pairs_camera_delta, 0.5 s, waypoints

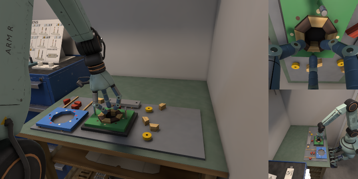R -96 70 669, 23 90 38, 65 -43 63, 31, tips 0 -25 147, 20 12 147, -19 11 146. Base. Camera 417, -4 -91 -41

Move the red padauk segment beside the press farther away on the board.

position x=+11 y=-36 z=+98 rotation rx=+15.6 ry=-19.2 rz=+10.6 grip=+1 thumb thumb_x=+0 thumb_y=+2 thumb_z=+0 index index_x=+0 index_y=+1 index_z=+0 middle middle_x=-2 middle_y=+1 middle_z=+1 | base forward=+0 left=+0 turn_left=+0.0
